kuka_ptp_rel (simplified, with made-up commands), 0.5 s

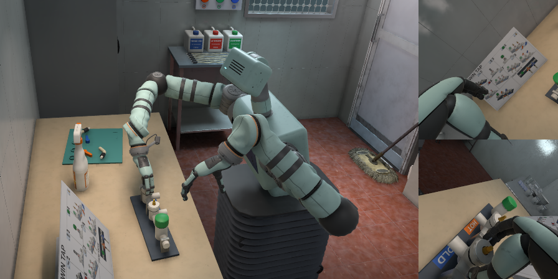R joints 105 50 -85 100 129 -55 -19, 496 8 91, 0 -2 -100, -11 99 -2, 45, tips 12 10 105, 20 68 105, 5 68 105. L joints -10 101 71 120 137 -113 76, 407 364 329, -1 0 -100, -100 0 1, 81, tips 13 10 103, 18 -89 104, 3 -90 105. Torso joints 128. Base. Camera 676 1163 973, -28 -82 -50, -96 27 8

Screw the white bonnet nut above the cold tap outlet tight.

R: PTP_REL {A1 -3.32, A2 -7.83, A3 6.46, A4 -13.64, A5 17.99, A6 -25.29, A7 -23.56}
R: GRIP(30.9)
R: SET_thumb({thumb_x 0.2, thumb_y 7.5, thumb_z 0.0})
R: SET_index({index_x 0.0, index_y -7.6, index_z 0.0})
R: SET_middle({middle_x 0.0, middle_y -8.0, middle_z 0.0})
L: PTP_REL {A1 0.01, A2 0.11, A3 0.05, A4 0.08, A5 0.05, A6 -0.03, A7 0.17}
